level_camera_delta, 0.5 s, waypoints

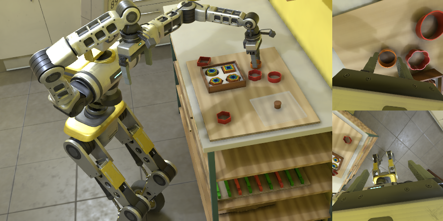R -182 831 1257, 0 100 0, -53 0 -85, 110. L 282 1207 1813, 11 99 -4, -36 0 -93, 50. Base. Camera 1247, -7 62 78, 99 11 0

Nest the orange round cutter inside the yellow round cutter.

R500499500500500500500 L477453495500500500498 B500500500
